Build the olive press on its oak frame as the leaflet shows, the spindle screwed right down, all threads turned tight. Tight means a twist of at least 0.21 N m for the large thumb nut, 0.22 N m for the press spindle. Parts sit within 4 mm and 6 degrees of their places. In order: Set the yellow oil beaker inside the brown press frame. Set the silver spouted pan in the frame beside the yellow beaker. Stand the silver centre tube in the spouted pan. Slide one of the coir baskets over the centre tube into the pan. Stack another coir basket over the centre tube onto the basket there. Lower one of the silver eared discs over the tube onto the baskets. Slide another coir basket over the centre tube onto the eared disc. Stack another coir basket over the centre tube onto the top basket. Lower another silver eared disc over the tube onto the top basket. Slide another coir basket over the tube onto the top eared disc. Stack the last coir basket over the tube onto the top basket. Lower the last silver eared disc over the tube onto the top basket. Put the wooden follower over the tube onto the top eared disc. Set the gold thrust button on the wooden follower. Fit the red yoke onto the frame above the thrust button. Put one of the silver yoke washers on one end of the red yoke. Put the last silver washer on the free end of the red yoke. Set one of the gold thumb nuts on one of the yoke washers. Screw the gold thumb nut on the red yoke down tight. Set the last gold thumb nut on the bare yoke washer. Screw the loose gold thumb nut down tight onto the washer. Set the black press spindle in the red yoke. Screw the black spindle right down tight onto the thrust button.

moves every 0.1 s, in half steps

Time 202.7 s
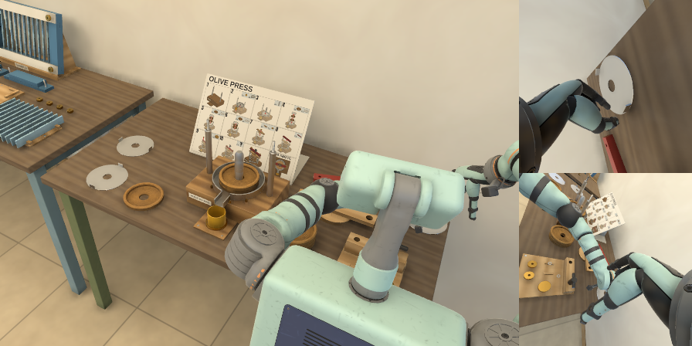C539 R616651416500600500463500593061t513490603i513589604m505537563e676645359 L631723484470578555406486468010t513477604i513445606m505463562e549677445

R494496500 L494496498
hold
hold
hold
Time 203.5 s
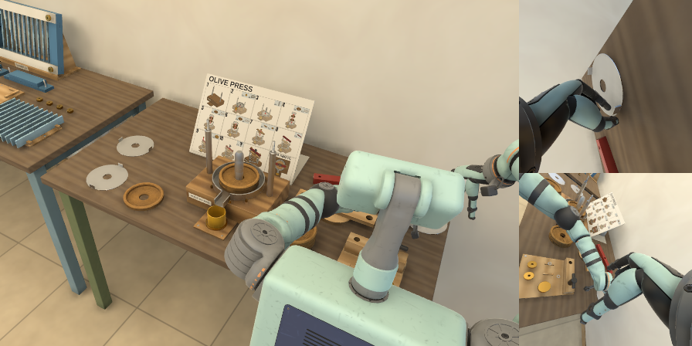C539 R615650416500600500463500593061t513490603i513589604m505537563e676645359 L630730485470577556406486468006t513475604i513448605m505463562e549680445

L496516496t500498499i500502499m501500500
R496496498 L496502498t501491498i501507498m500500499
Lt501486495i502512495m500500497
Lt502484494i503515494
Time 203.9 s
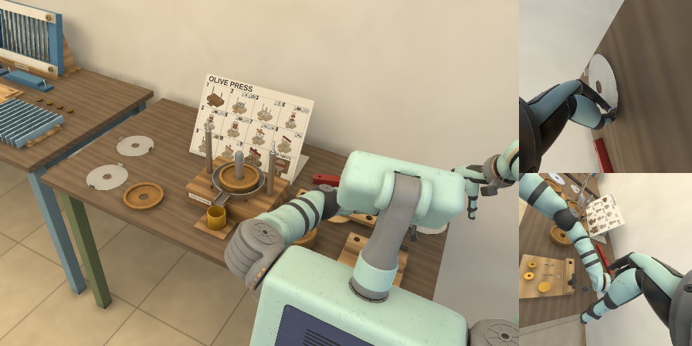C539 R615650416500600500463500593061t513490603i513589604m505537563e676645359 L630732484470577556406487468000t514467602i514455603m505463560e549681444

Lt501486494i502514494
Lm500500497
Lt500483491i499514492
Lt500479489i496511493m500500497
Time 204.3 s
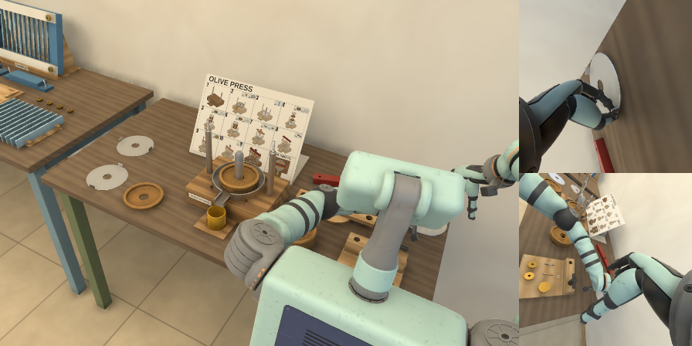C539 R615650416500600500463500593061t513490603i513589604m505537563e676645359 L630731484470577556406487468000t515468603i518458602m505463557e549681444

Lt500476489i497514493
Lt503479490i502516492m500500498
R498496502t500502501i499497501 L496494500500502500500
R504494520502498498500t500508501i499492501 L490496503500508500500
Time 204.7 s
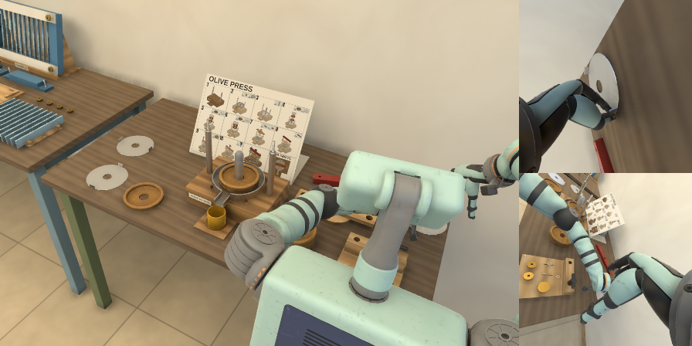C539 R616650417500600500462500593059t513490604i513588604m505537563e676645360 L630732485471577556406487469000t513467602i514457603m505463554e548681445

R511498539502494494500t500512501i500489501 L485496509500516500500m500499498
R519522559503486488500t500512501i500489501 L479496514500520500500
R524550572505480482500i500488500 L477496516500520500500
R526566576506478479500t500505499i500488500e484578549 L479496516500522500500
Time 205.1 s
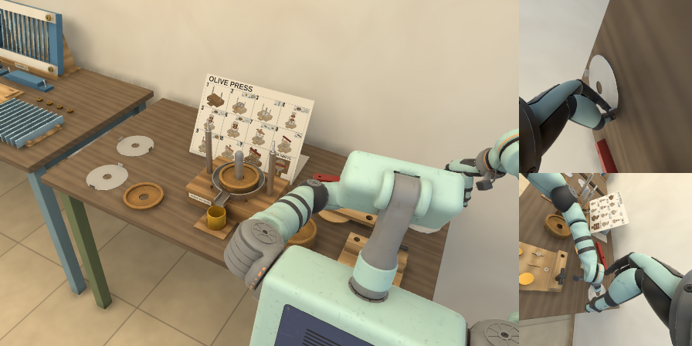C539 R621658431510599503452503588038t513504606i513572605m505537563e673651367 L626731488479577560402487484000t513467602i514457603m505462553e541682449

R526570572508476479500t500503498i500489500e482580544 L479496516500522500500
R526570570510476479500t500507499i500488500e479578536 L477496516500522500500
R526572570510476479500t500509500i500489500e475578534 L475496518500522500500
R526572570510478481500t500510500i500494500e470578531 L473496518500522500500
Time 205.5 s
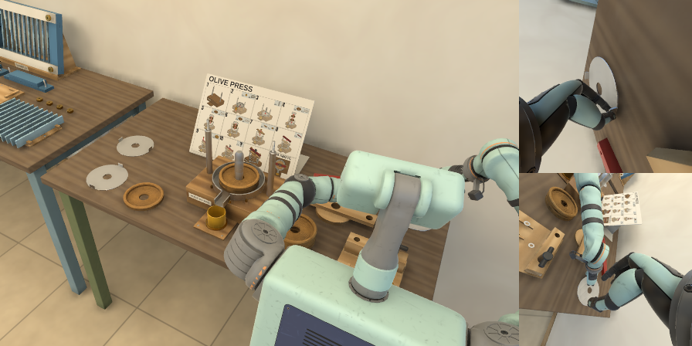C539 R628674447523597511438506578024t513511605i513558606m506537563e669668375 L622732493490577563401487501000t513467602i514457603m505462553e533681454

R526572570512478481500t500511500i500496500 L474496520500520500500
R526572570514476481500t500510500 L474496522500520500500
R526572568514476481500t500503499i500493498m500500499 L474498522500522500500
R528572570514478481500t500501500i500499500 L474496522500522500500
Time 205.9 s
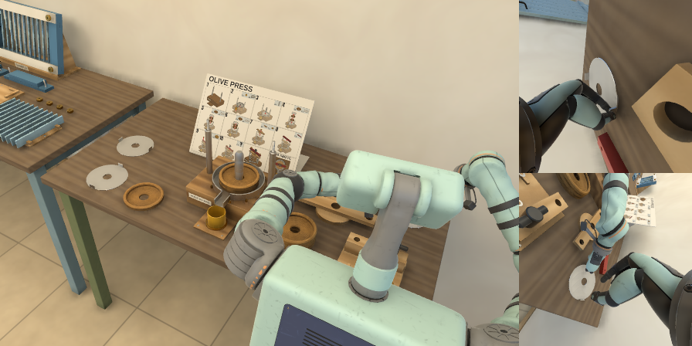C539 R635690463533591525426509566012t513520604i513553605m506537562e662682380 L617731498500577564402487517000t514467602i514457603m505462553e526680456

R528574570515478483500t500502500i500498500 L474496520500518500500
R528574568515476483500t501510498i501493498m500500499 L479496516500512500500
R527574566517476483500t500502500i500501500m500500501 L489496507500506500500
R527576564519478484500 L494496500e504494502
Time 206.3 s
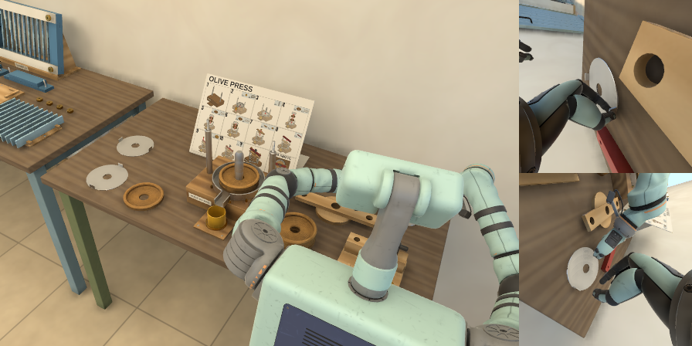C539 R641707479537584540416512553007t513525604i513552604m506537562e655691384 L614731501506577563404487524000t514467602i514457603m505462553e522679458

R525578558517478487500 L498498498500502500500
R520572545513484489500
R512560529509492493500
R505536514 L498496496
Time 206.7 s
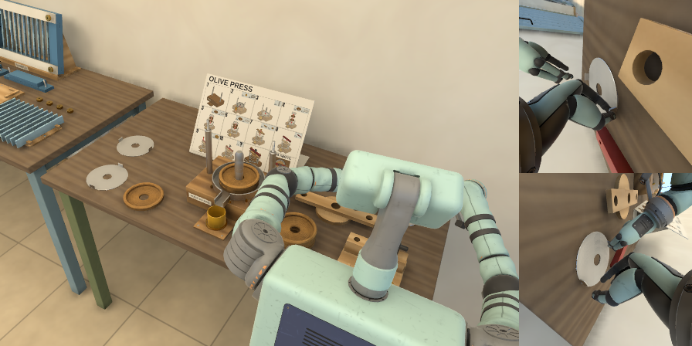C539 R645722489538578550412514546010t513523604i513555605m506537563e649695386 L614732501506577563404487525000t514467602i514457603m505462553e522678458

R500514502
R500502498
hold
hold
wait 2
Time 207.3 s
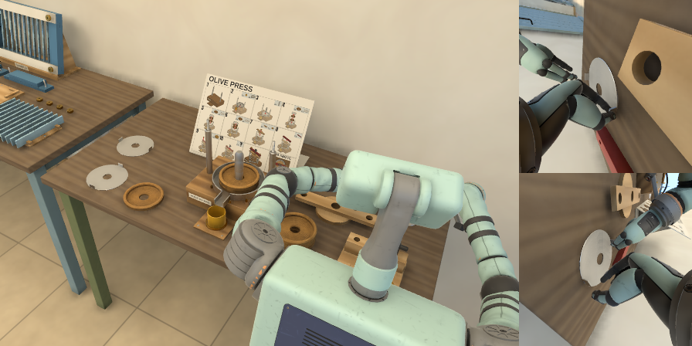C539 R646723489538578550412514546011t513523604i513555605m506537563e648696387 L614732501506577563404487525000t514467602i514457603m505462553e522679458

hold
R500496496 L500496494
hold
R500496496 L500496496
L500496498
hold
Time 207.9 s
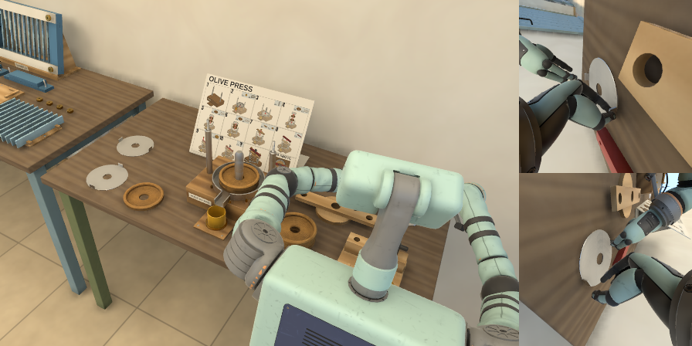C539 R646723489538578550412514546011t513523604i513555605m506537563e648696386 L614732501506577563404487525000t514467602i514457603m505462553e522679458

R500496498500498500500
R500500502500490500500
R501504510502484500500
R503510514502480500500
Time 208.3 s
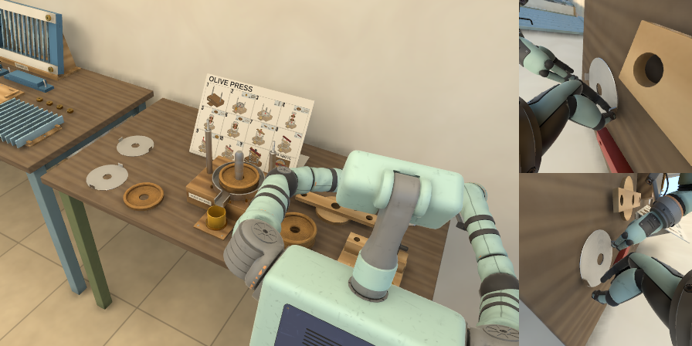C539 R646724490535578553409513540011t513523604i513555605m506537563e647694388 L614732501506577563404487525000t514467602i514457603m505462553e522679458

R503516512500480498500t500502500i500498500
R500526504t500503499i500497499m500500499
R500534498t501512497i502489497m500500498
R498524496t500501500i500499500m499500500
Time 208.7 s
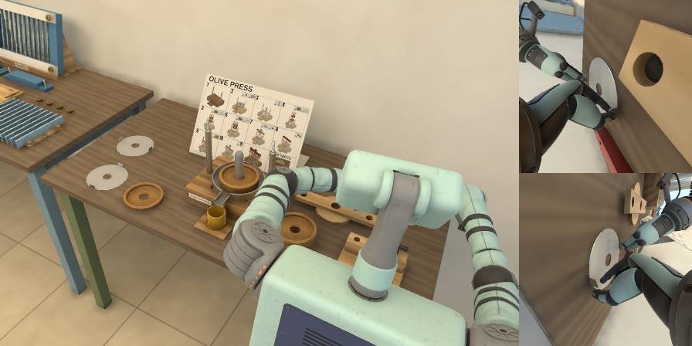C539 R647731493530577556406514532004t513527604i513551604m506537562e643693391 L614732501506577563404487525000t514467602i514457603m505462553e522679458

Rt501507498i501494498m500500499 Lt505479490
Rt499496502i499504502m500500501
Rt500502500i500499500m500500499
Rt500509497i501491497m500500498
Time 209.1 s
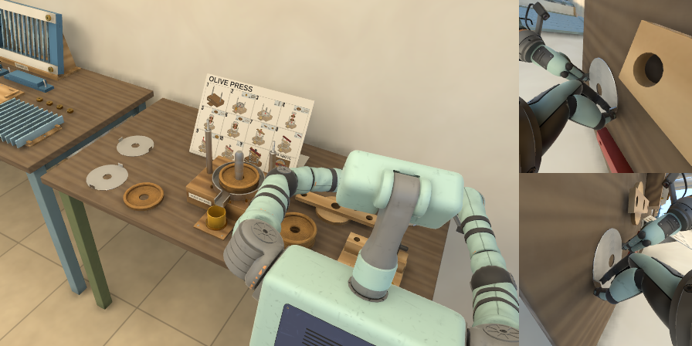C539 R646732493530577556406514532001t513529604i514549604m505537562e643693391 L614732501506577563404487525000t514466603i514457603m505462553e522679458

R500496496t500502501i500498501m500500501
Rt500501502i500502502
Rt500502499i500498499m500500501
Rt502517493i503484493m500500498
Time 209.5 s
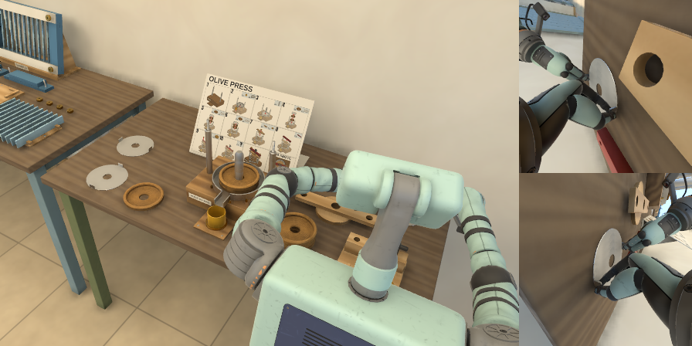C539 R647732493530577556406514532000t513533604i514546604m505537562e643693391 L614732501506577563404487525000t514466603i514457603m505462553e522679458

Rt503525487i505475487m500500497
Rt503523489
Rm500500497
hold
Rm500500497
R500490494t503523488 L498492496
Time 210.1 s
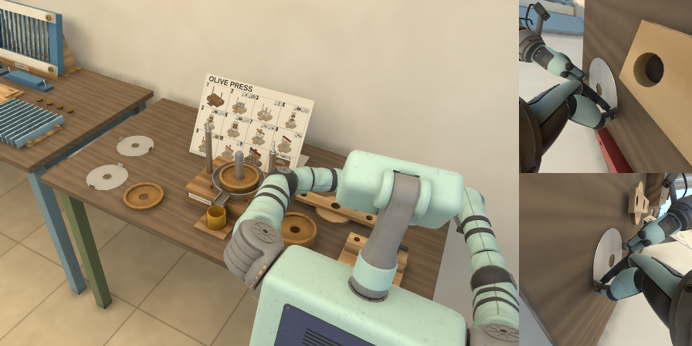C539 R647732493530577556406514532000t513534603i514544604m505537557e643693391 L614732501506577563404487525000t514466603i514457603m505462553e522679458

R500468494 L500468496
R501440492m500500498 L502440494
R505412484 L505414486
R510396475 L510396477
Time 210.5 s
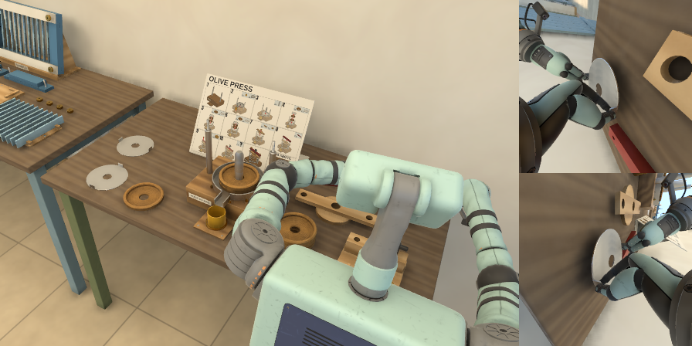C539 R647720492531577556406514532000t513535603i514544604m505537555e647691390 L615721500506577563404487525000t514466603i514457603m505462553e521673459

R515392469m500500498 L516390473500502502500
R519392464500502502500 L520392470
R521392464 L519392468500502500500
R519394464500502500500 L519394466
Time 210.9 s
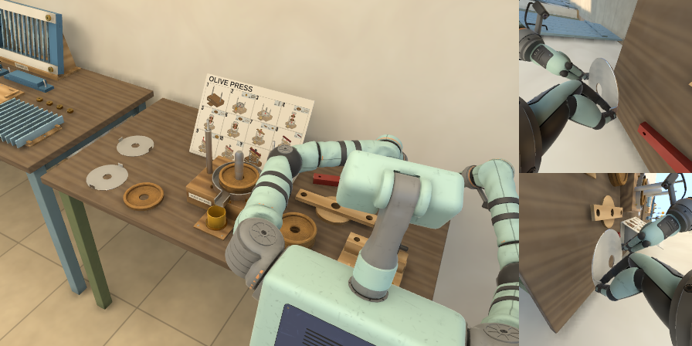C539 R651697485531577556406513533000t513535603i514544604m506537554e654684387 L619697494507577563405486527000t514466603i514456603m505462553e523660459

R519392464 L519394468500502500500e527444490
R521392464500502500500 L519392468e529440486
R521394464 L519394466500502500500e531444481
R519398464500502500500 L519398466500502500500t503480490
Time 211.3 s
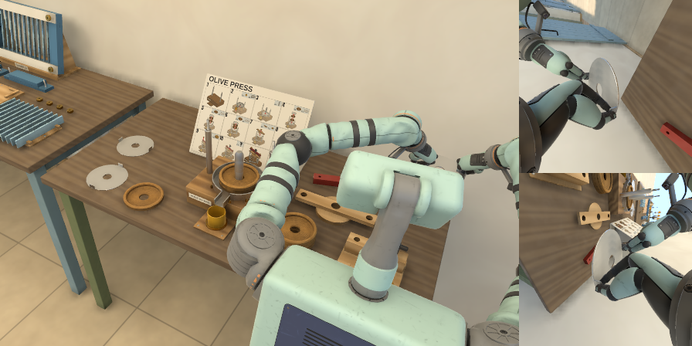C539 R656675477531577555407513534000t513535603i514544604m506537553e660673385 L624674487507577563405486528000t514466603i514456603m505462553e528647456

R517422464 L517422468500502500500
R516452471 L516452473
R509478483 L509478483
R502496494 L502498494
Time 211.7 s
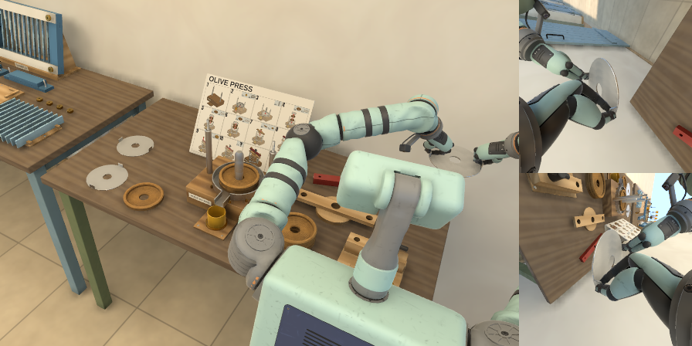C539 R659663471532577555407513535000t513535603i514544604m506537553e663666383 L627663481508577563405486529000t514466603i514456603m505462553e532641453

R498502498
L496500498
R496496496500502500500
hold
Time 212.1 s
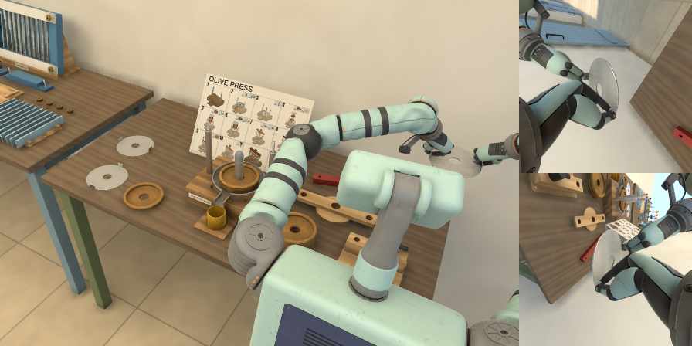C539 R659664471532577555407513535000t513535603i514544604m506537553e663667383 L627664481508577563405486529000t514466603i514456603m505462553e532641453

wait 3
R498496498
L496496498
hold
hold
L496498500
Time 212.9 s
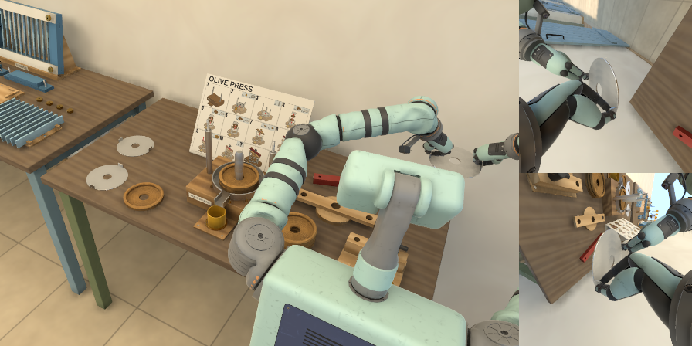C539 R659664471532577555407513536000t513535603i514544604m506537553e663667383 L627664481508577563405486529000t514466603i514456603m505462553e532641453

B500503500
L496496498 B499508500
B498515500
B497521500
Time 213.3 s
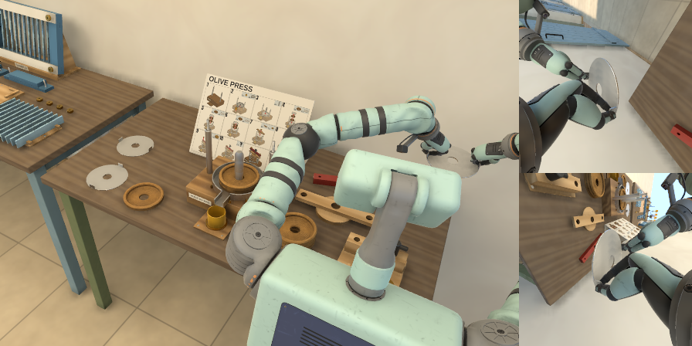C539 R657664472532577555407513536000t513535603i514545604m506537553e660667384 L625664483508577563405486529000t514466603i514456603m505462553e529642455

B497527500
B496532500
B495538500
B495543501
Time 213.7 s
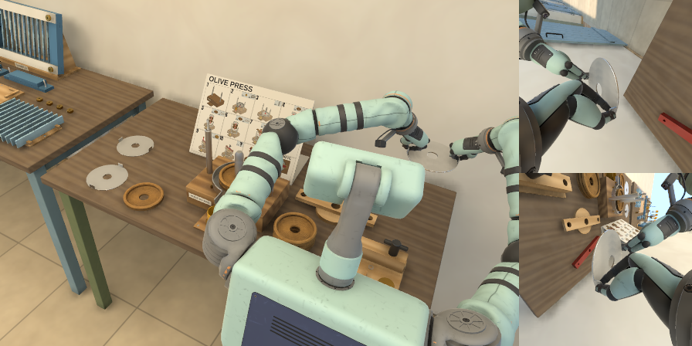C539 R643664478532577555407513536000t513535603i514545604m506537553e647667389 L611664488508577563405486529000t514466603i514456603m505462553e515642460

B495547501
B494552500
B493556500
B493560501
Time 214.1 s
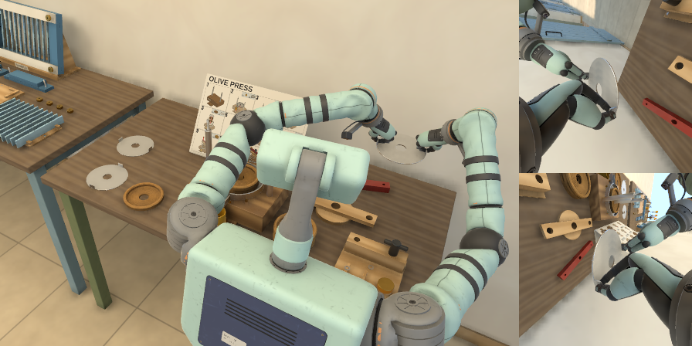C539 R622664486532577555407513535000t513535603i514545604m506537553e625667397 L590664496508577563405486529000t514466603i514456603m505462553e494642468

B492563501
B492566500
B492568500
B492570501
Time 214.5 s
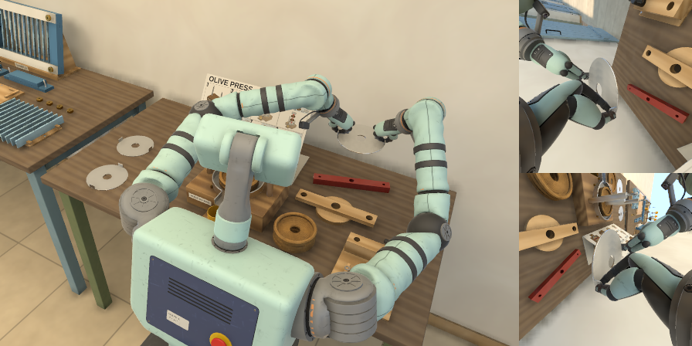C539 R594664496532577555407513535000t513535603i514545604m506537553e598667408 L562664507508577563405486529000t514466603i514456603m505462553e467642478

B491571501
B491572500
B491572500
Rt502522489m500501499 B491572501
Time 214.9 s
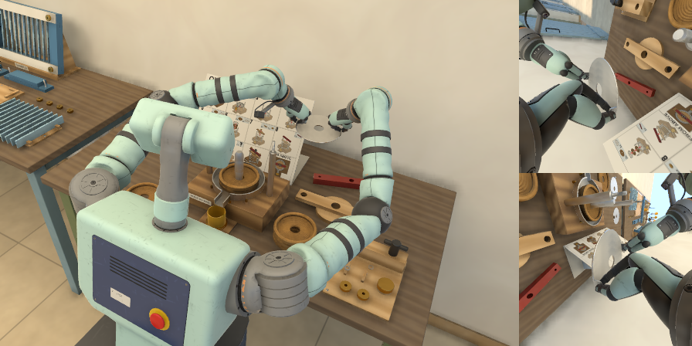C539 R564664508532577555407513535000t513535603i514545604m506537553e568667419 L532664518508577563405486529000t514466603i514456603m505462553e437642490

B491570501
B492569501
B492568500
B492565500
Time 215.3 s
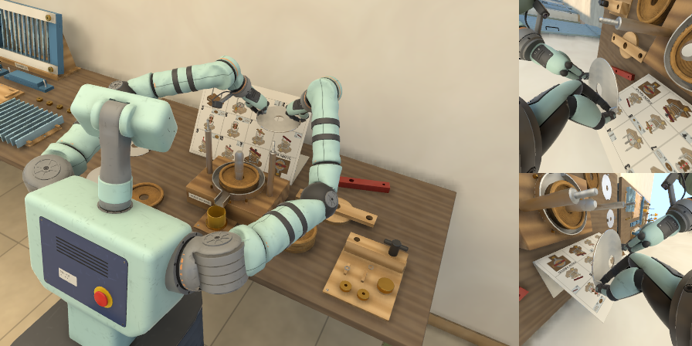C539 R535664519532577555407513535000t513535603i514545604m506538553e539667430 L503664529508577563405486528000t514466603i514456603m505462553e408642500

B493563501
B493559501
B493556500
B494551500
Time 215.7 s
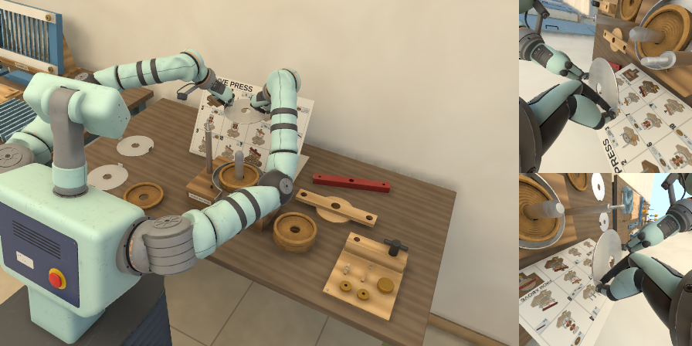C539 R510664529532577555407513535000t513535603i514545604m506538553e514667440 L477664539508577563405486528000t514466603i514456603m505462553e383642510

B495547500
B495542500
B495537500
Lt503481491i504518490 B496531501
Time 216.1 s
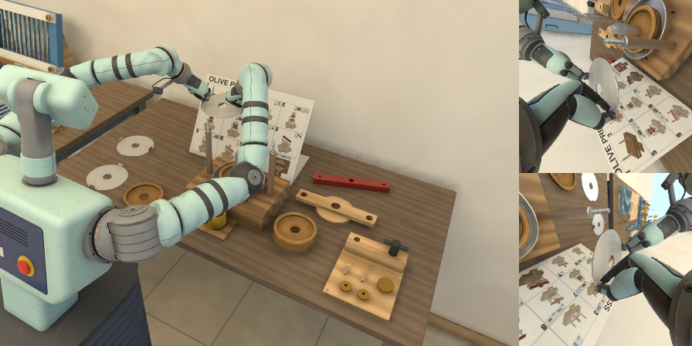C539 R492664536532577555407513535000t513535603i514545604m506538553e496667447 L460664546508577563405486528000t514466603i514456603m505462553e365642517

B497526501
B498520500
B498514500
B499508500
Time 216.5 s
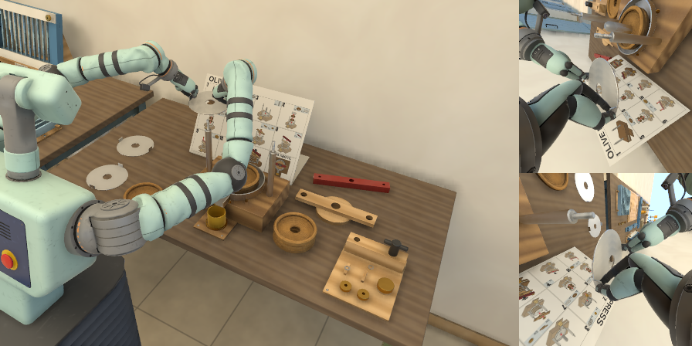C539 R483664539532577555407513535000t513535603i514545604m506538553e488667450 L450664549508577563405486528000t514466603i514456603m505462553e356642520

hold
hold
hold
hold
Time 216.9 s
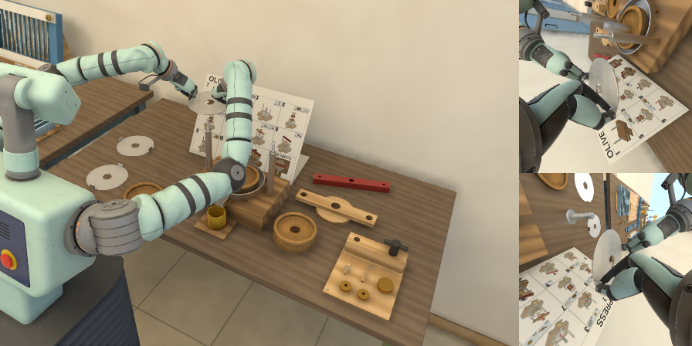C539 R483664539531577555407513535000t513535603i514545604m506538553e487667450 L451664549507577563405486528000t514466603i514456603m505462553e355642520

hold
R503472488500498500500 L501474486500498500500
R514454473500496500500 L511454469500496500500
R532464445500494500500 L529462439500494500500
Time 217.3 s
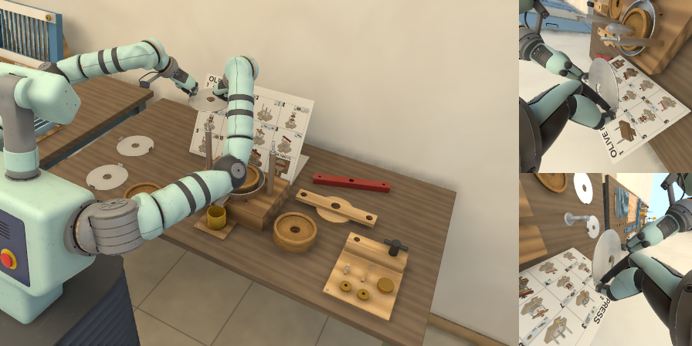C539 R484660537531577555407513533000t513535603i514545604m506538553e488664449 L452660547506578563405486527000t514466603i514456603m505462553e357639518

R546482422500492498500 L543482414500492500500
R551492414500492500500 L548492404502492500500
R551492412500494500500 L546492404502494500500
R547490410498500500500 L545488412500502500500
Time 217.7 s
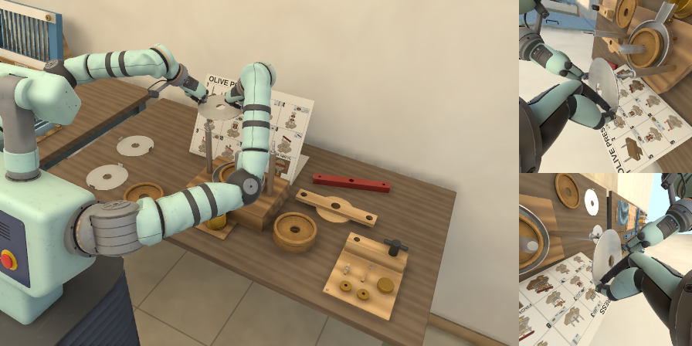C539 R495657519528577558405513529000t513535603i514544604m506538553e498666436 L462657527503577564403486521000t514466603i514457603m505462553e367633511

R543490408498510500500 L546488420500510498500
R543506414498520500500 L549506436500520498500
R544530422498526500500 L550530454500526500500
R531562443498528500500e514554431 L542562474500528500500e528548496
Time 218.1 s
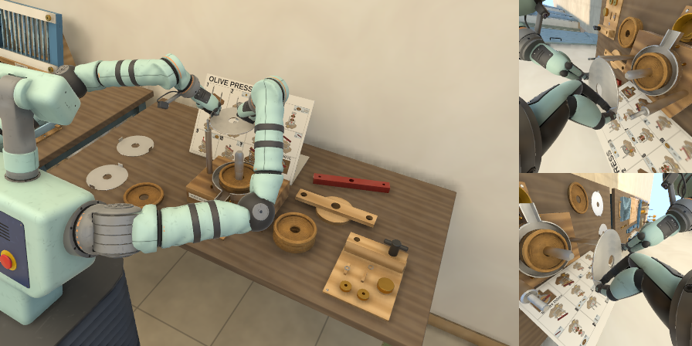C539 R505660501535577553410513541000t513535603i514544604m506538553e505669417 L474660512511577563407486534000t514466603i514457603m505462553e377635504

R517584464498526498500 L527584492500528498500e513562513
R505582482498520498500 L512582503498522498500e501558518
R497564490500512500500 L502566504500512500500e499548512
R495536492500506500500 L498538500500506500500e500532506
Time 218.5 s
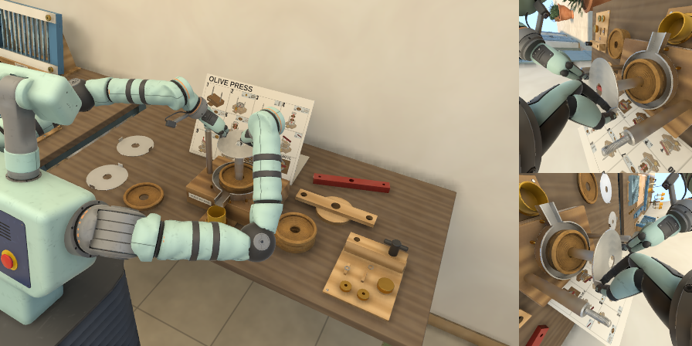C539 R508677496543577547417513554000t513535603i514544604m506538553e505683407 L479677512521577560413486548000t514467603i514457603m505462553e378646507

R498514494 L496514498e502516502
R498504496 L496502498e502504498
Le502504498
L496498500
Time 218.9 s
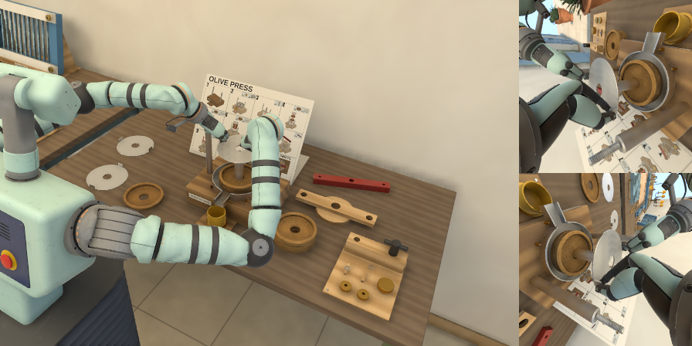C539 R508680495544577547417514555000t513535603i514544604m506538553e505684406 L479680512522578559414487549000t514467603i514457603m505462553e378648508

hold
hold
hold
R496500500496500500500 L494500498498498500500
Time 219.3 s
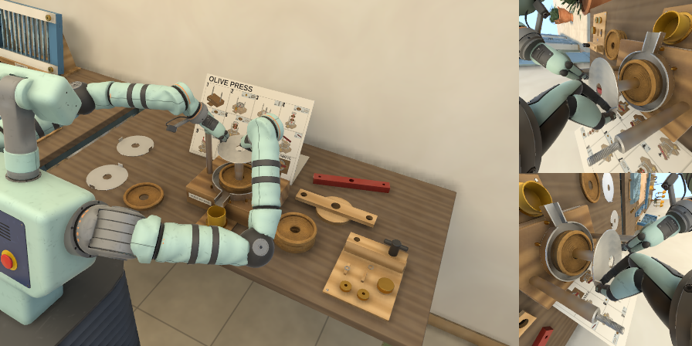C539 R508680495543577546417514555000t513535603i514544604m506538553e505684407 L479680512521578559414487549000t514467603i514457603m505462553e378648508

R496508502494498502500 L492506499496498502500
R496512502494496504500 L492512501496496504500
R496516502 L494516500496496502500
R498522500498498500500 L494522498
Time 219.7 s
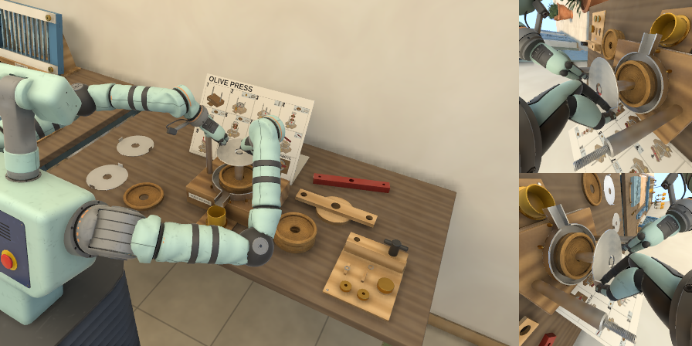C539 R508684496541580544416514553000t513535603i514544604m506538553e505685407 L478684512518580557413487547000t514466603i514457603m505462553e378649508

R498530498 L496530498
R498544498500500500500 L496544500
R498560498 L496558498
R498564498 L496566498
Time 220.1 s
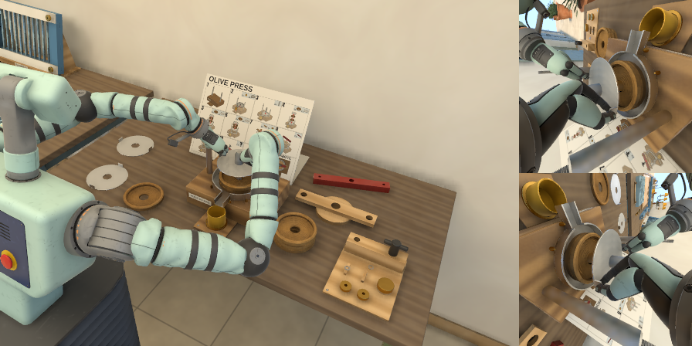C539 R507696496540580544416513552000t513535603i514544604m506538553e503692405 L478695512519580557413487547000t514466603i514457603m505462553e378655509

R498562498 L496562498
R498548496 L496548498
R498528496e486528501 L496530498t504480490i504517491
R496512498e490518505 L496512498
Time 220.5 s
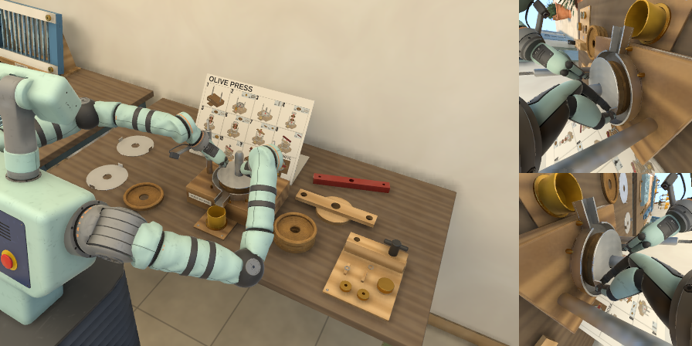C539 R508705496540580544416513552000t513535603i514544604m506538553e500699403 L478705512519580557413487547000t514466603i514457603m505462553e378662509

L494502500
R498498498
hold
L498498500
hold
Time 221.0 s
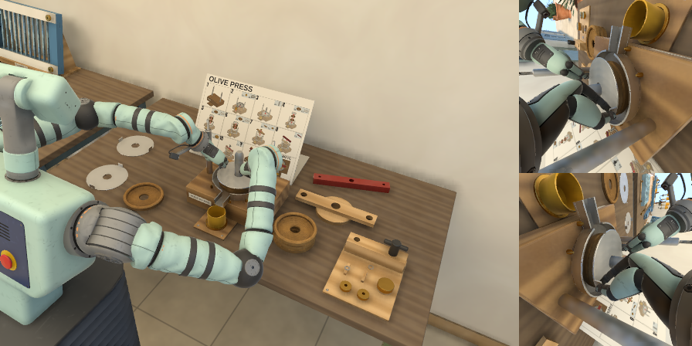C539 R507705496540580544416513552000t513535603i514544604m506538553e499700404 L478705512519580557413487547000t514466603i514456603m505462553e378662509

R498496498
hold
hold
L496498498
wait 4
Rt503521490 Lt503481491i503517491
Rt502510496i502489495 Lt502490496i502508496
Rt500499500i500501500 Lt501500500i499500500
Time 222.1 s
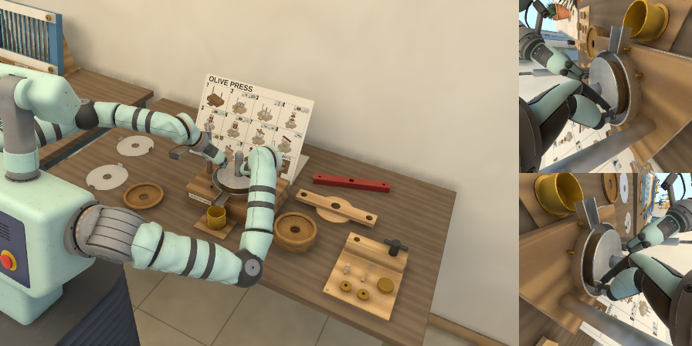C539 R507705495540580544416514552000t513534603i514544604m506538553e499700403 L478705512519580557413487547000t514466603i515456603m505462553e378662509

Lt500501500i499499500
Rt500499500i500501500 Lt500502500i499499500
Rt500498500i500501500 Lt500502500i500498500
Rt500497500i500503500
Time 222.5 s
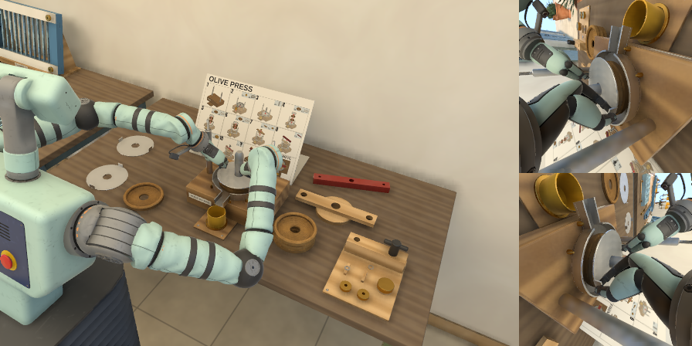C539 R507705495540580544416514552000t513532604i514547605m506538553e500700403 L478705512519580557413487547000t514469603i514454603m505462553e378662509

Rt500496500i500504500 Li500498500
Ri499504500
Rt500499500
Ri499503500
